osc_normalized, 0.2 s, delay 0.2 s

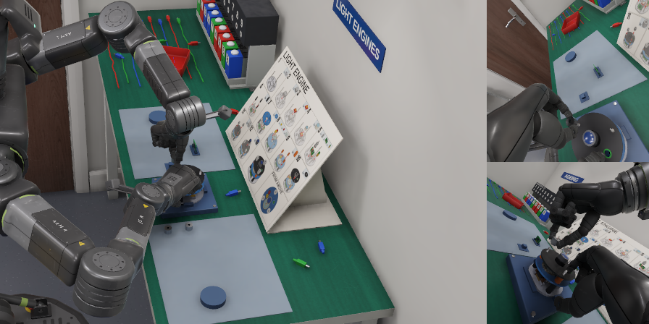R 466 -73 61, 36 41 -84, 56 63 54, 29, tips 15 16 125, 15 77 126, 6 44 74, -10 40 66, -21 39 59. L 460 8 104, 0 0 -100, 15 -99 0, 5, tips 16 -32 124, 16 -60 125, 7 -45 63, -10 -42 56, -22 -42 51. Base. Camera 163 -1469 1246, 24 76 -60, 97 -25 8

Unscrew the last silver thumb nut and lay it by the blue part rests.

[0.000, 0.000, 0.000, 0.000, 0.000, 0.000, 0.46, 0.000, 0.000, 0.000, 0.000, 0.000, 0.000, 0.000, 0.000, 0.000, 0.000, 0.000, 0.000, 0.000, 0.000, 0.000, -0.049, 0.131, -0.006, 0.000, 0.003, -0.212, 1.00, 0.000, 0.000, 0.000, 0.000, 0.000, 0.000, 0.000, 0.000, 0.000, 0.000, 0.000, 0.000, 0.000, 0.000, 0.000, 0.000, 0.000, 0.000]
